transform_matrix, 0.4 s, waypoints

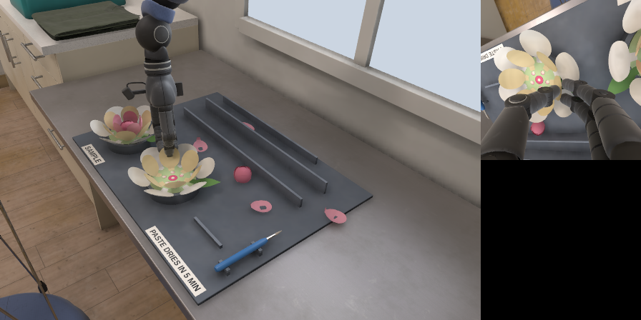R 455 -345 84, -15 -18 -97, 64 73 -23, 0, tips 0 -12 177, 15 10 179, -15 9 178. Base. Camera -132 -900 634, 69 41 -60, 53 -85 3
matrix: -0.755 0.639 -0.147 0.455 0.656 0.734 -0.177 -0.345 -0.005 -0.230 -0.973 0.084; gripper: 0.000; thumb: 0.000 -0.012 0.177; index: 0.015 0.010 0.179; middle: -0.015 0.009 0.178
base: 0.000 0.000 0.000

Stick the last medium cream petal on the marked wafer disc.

matrix: -0.756 0.637 -0.152 0.455 0.655 0.736 -0.174 -0.344 0.002 -0.231 -0.973 0.083; gripper: 0.007; thumb: 0.000 -0.016 0.177; index: 0.015 0.014 0.179; middle: -0.015 0.014 0.178
